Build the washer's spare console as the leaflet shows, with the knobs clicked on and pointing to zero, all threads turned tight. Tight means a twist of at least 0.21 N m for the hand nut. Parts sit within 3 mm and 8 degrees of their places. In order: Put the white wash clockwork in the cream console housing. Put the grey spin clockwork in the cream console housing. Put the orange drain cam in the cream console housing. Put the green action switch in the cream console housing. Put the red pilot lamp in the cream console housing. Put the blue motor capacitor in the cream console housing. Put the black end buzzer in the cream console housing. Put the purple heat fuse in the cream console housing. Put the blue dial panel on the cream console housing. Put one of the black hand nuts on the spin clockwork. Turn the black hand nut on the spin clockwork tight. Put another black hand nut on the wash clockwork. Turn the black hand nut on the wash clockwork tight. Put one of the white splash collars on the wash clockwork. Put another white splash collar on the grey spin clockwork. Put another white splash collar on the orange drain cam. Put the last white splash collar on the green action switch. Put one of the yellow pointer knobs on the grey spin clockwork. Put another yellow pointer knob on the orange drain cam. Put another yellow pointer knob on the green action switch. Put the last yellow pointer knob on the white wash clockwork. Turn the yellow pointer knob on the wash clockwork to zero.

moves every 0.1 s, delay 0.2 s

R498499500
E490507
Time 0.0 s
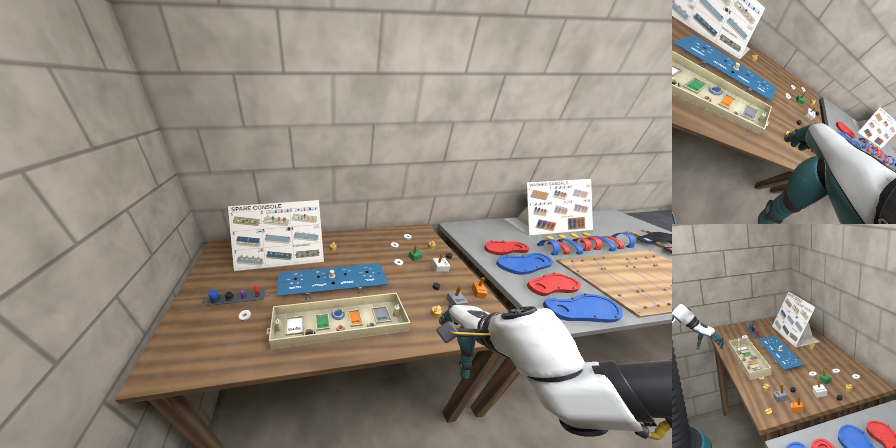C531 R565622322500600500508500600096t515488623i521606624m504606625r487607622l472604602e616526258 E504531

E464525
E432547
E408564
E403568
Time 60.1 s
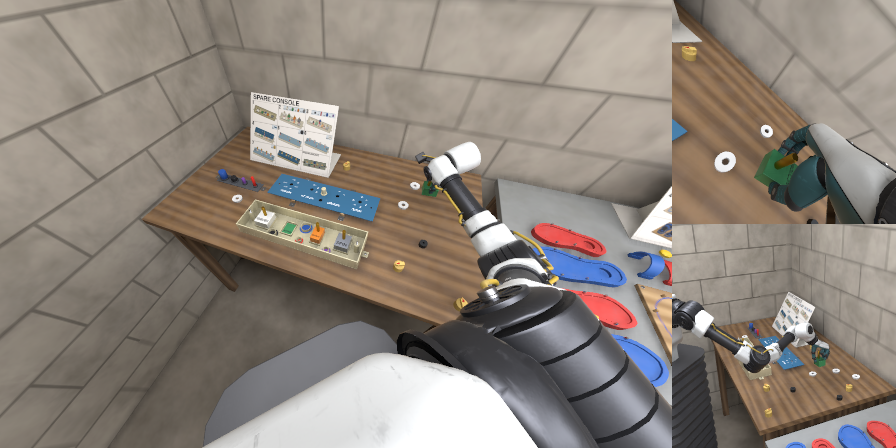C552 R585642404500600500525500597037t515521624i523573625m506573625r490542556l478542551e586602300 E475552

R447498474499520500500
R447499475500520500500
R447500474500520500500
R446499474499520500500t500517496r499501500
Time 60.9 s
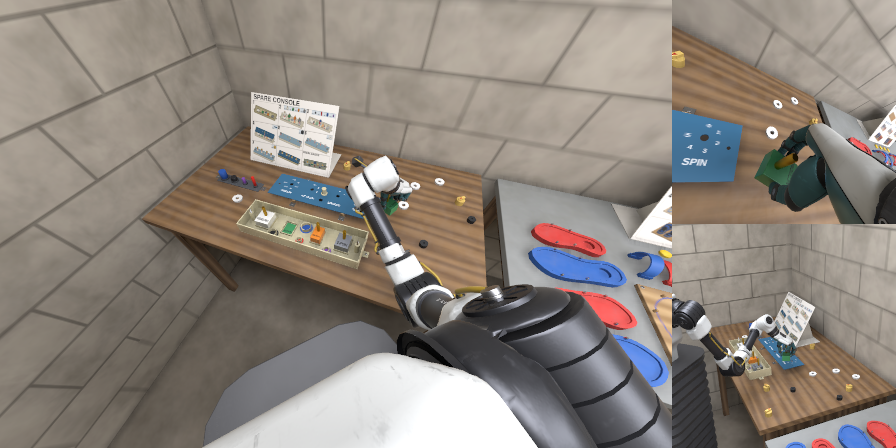C552 R543642382500600501575499567037t515521624i523573625m506573625r490543556l478542551e547625294 E475552

R456499478499516500500
R467499484500512500500
R481499490500507500500
hold
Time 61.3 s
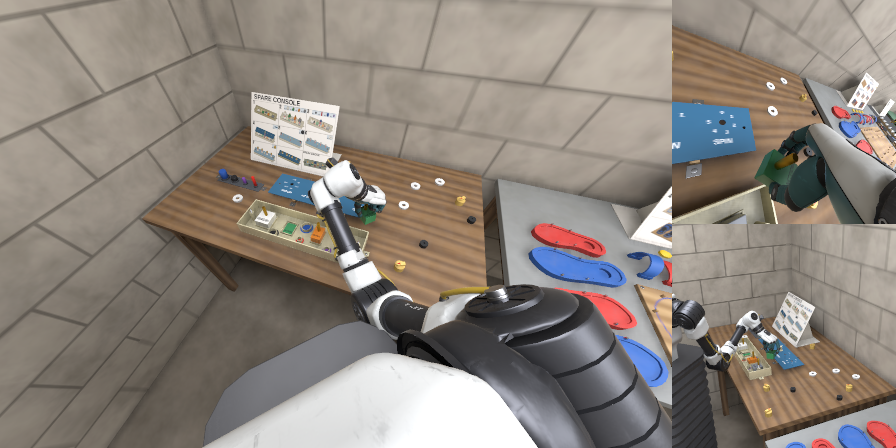C552 R524642373500600500589500546037t515521624i523573625m506573625r490543556l478542551e523625290 E475552

hold
hold
hold
B501501499
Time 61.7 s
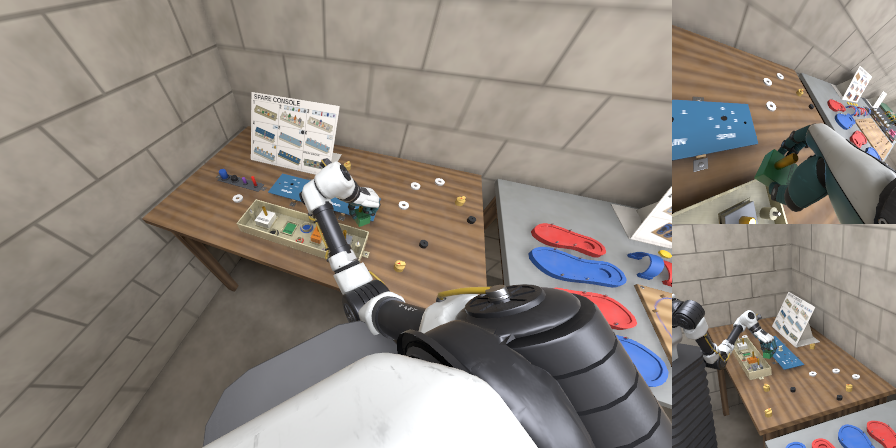C552 R521642372500600500591500542037t515521624i523573625m506573625r490543556l478542551e518624289 E475552

B502505496
B505511492
R498498499500500500500 B508518488
B511523484
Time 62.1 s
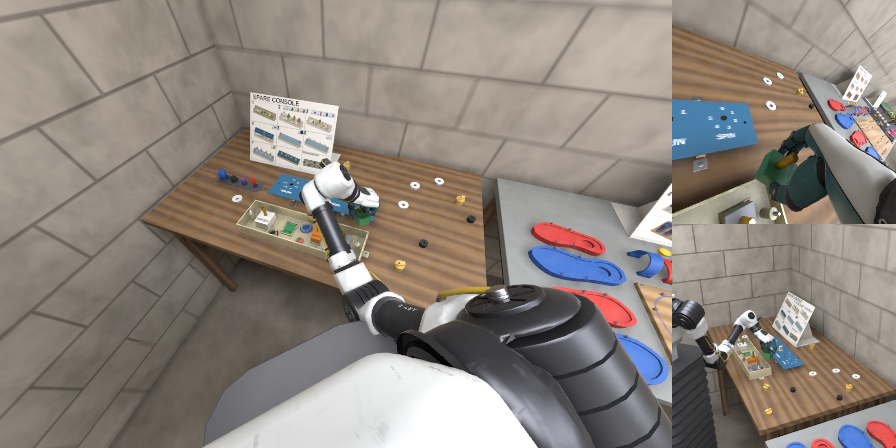C552 R521642371500600500591500542037t515521624i523573625m506573625r490543556l478542551e517624289 E475552

R496498499 B514529480
B517534475
B519538472
B521543469
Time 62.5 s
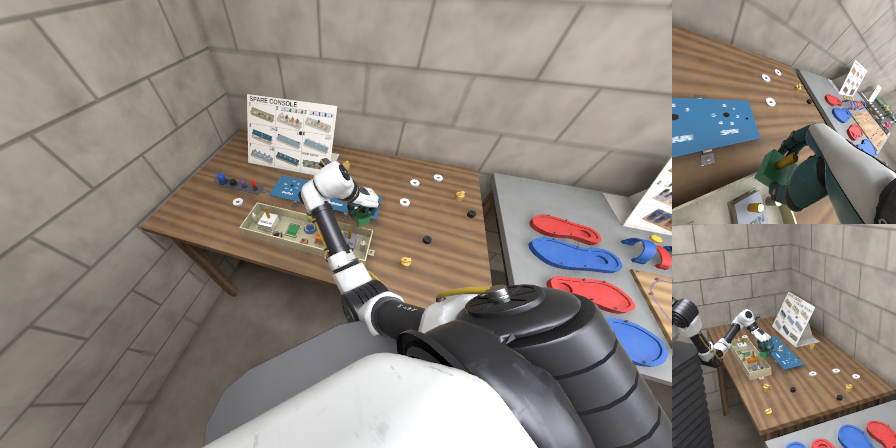C552 R520642371500600500591500542037t515521624i523573625m506573625r490543556l478542551e518624289 E475552

B523547466
B526551463
B528555460
B529557458
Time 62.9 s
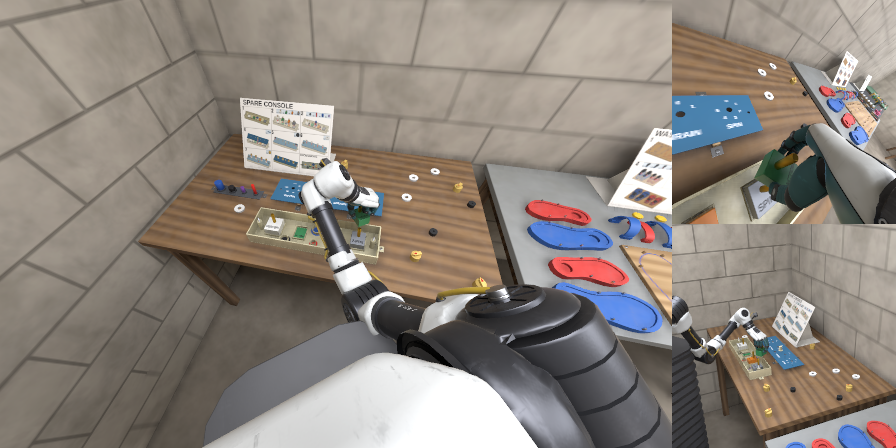C552 R520642372500600500591500542037t515521624i523573625m506573625r490543556l478542551e519624290 E475552

B531560456
B532562455
B532563454
B533565453
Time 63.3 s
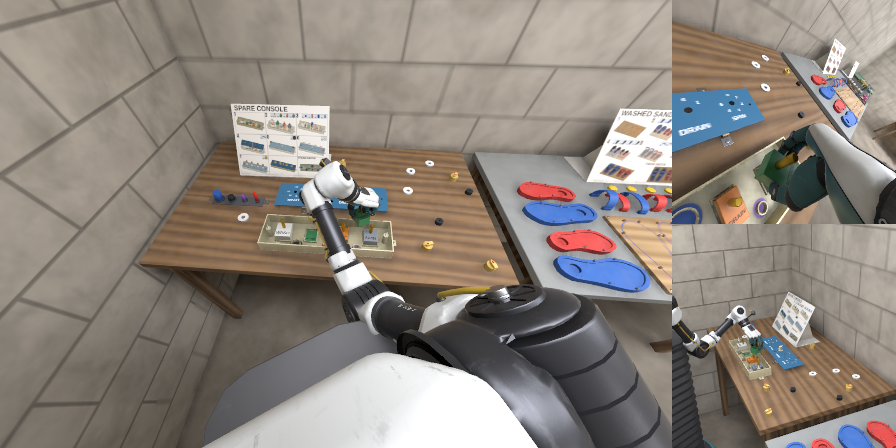C552 R521642372500600500591500542037t515521624i523573625m506573625r490543556l478542551e517624290 E475552

B533565453
B533564453
B533565453
B532562455
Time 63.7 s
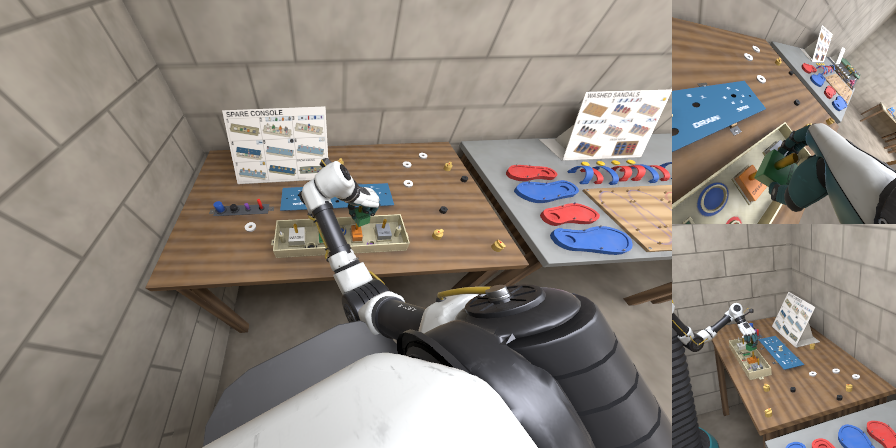C552 R521642372500600500591500542037t515521624i523573625m506573625r490543556l478542551e521624290 E475552

B531561456
R501499500 B530559457
B528555459
Rt500516496i500491498m500491498 B527553461
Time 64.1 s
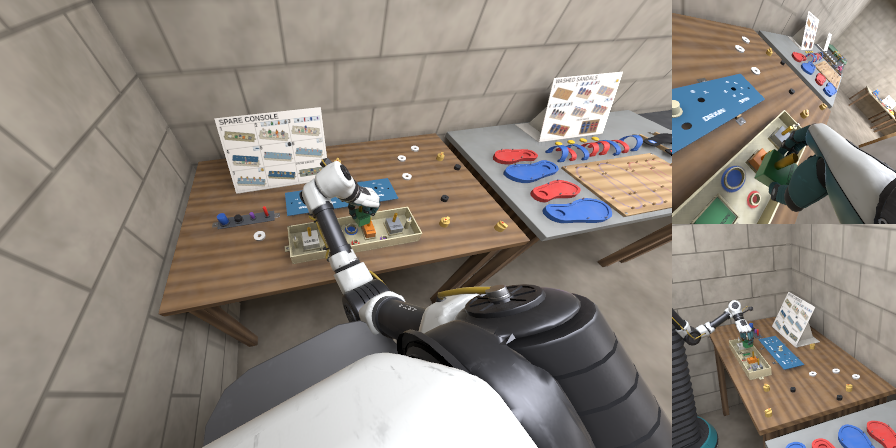C552 R521642372500600500591500542037t515521624i523573625m506573625r490543556l478542551e521624290 E475552

B525550464
B523546467
B520540471
B517535474
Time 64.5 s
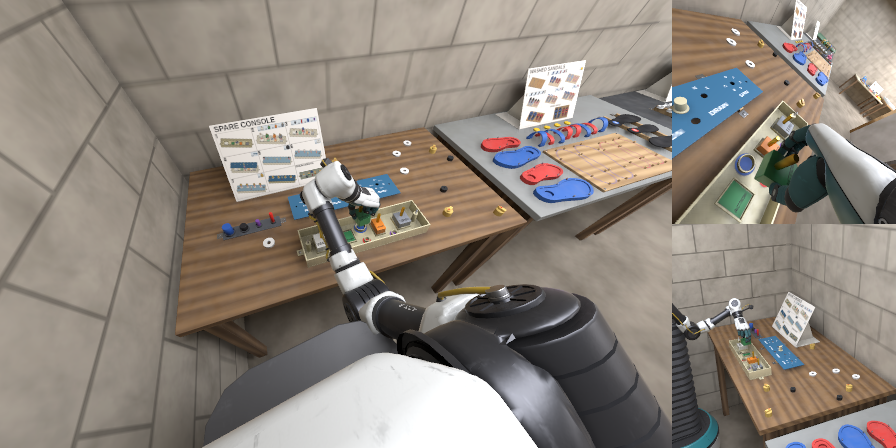C552 R521642372500600500591500542037t514520624i524572625m506573625r490543556l478542551e518624290 E475552

B515531477
B512525482
B510520486
B507515490
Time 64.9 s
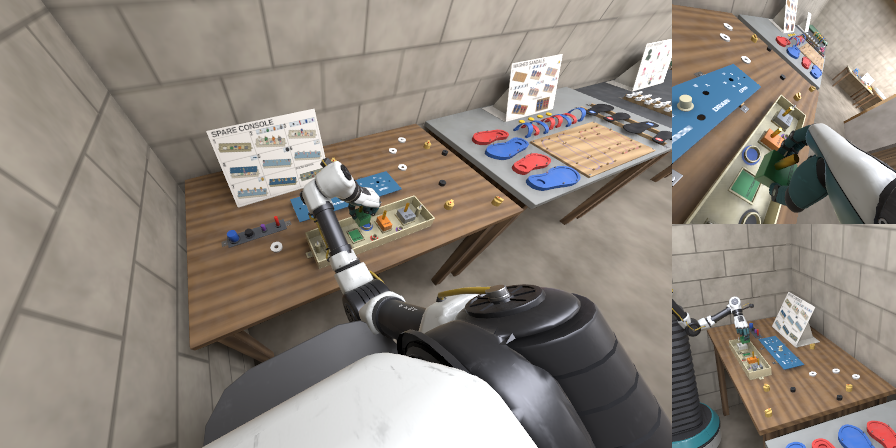C552 R522642372500600500591500542037t514520624i524572625m506572626r490543556l478542551e520624290 E475552

B504509494
hold
Rt502517497i499492499
hold
